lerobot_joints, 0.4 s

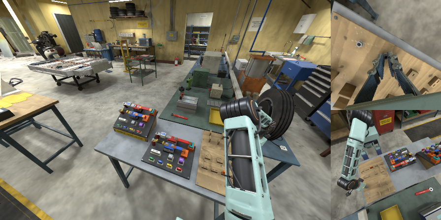R joints -14 60 -47 84 49 58 -1, 584 -152 25, 0 0 -100, -70 -71 0, 12. Torso joints 400. Base. Camera 1 168 691, 75 30 -59, 37 -93 0
{"j1.pos": -13.6, "j2.pos": 60.5, "j3.pos": -47.3, "j4.pos": 83.5, "j5.pos": 48.7, "j6.pos": 58.0, "j7.pos": -0.9, "grip.pos": 9, "t1.pos": 399.7, "forward.pos": 0.0, "left.pos": 0.0, "turn_left.pos": 0.0}

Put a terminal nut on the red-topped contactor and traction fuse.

{"j1.pos": -15.6, "j2.pos": 57.2, "j3.pos": -48.5, "j4.pos": 84.5, "j5.pos": 46.5, "j6.pos": 59.8, "j7.pos": -5.6, "grip.pos": 0, "t1.pos": 398.3, "forward.pos": 0.0, "left.pos": 0.1, "turn_left.pos": 0.0}
